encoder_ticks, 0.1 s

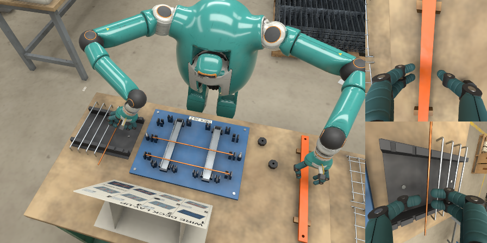R joints 91 66 -89 109 -105 97 -33, 450 -331 77, 6 -50 -87, 10 -86 50, 16, tips 0 -17 129, 12 16 131, -12 16 131. L joints 55 84 -50 91 -93 74 -70, 486 465 58, 16 0 -99, 0 -100 0, 44, tips 0 31 145, 12 -30 147, -12 -30 147. Torso joints 477. Base. Camera 1001 147 1045, -54 -18 -82, -26 96 -4
3089,2804,1033,3293,849,3150,1673,16,0,-17,129,12,16,131,-12,16,131,2676,3008,1480,3079,991,2891,1253,44,0,31,145,12,-30,147,-12,-30,147,477,0,0,2048

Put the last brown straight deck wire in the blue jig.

3076,2806,1009,3262,853,3129,1702,16,0,-17,129,12,16,131,-12,16,131,2676,3008,1479,3079,991,2891,1253,44,0,30,146,12,-30,147,-12,-29,146,477,0,0,2048
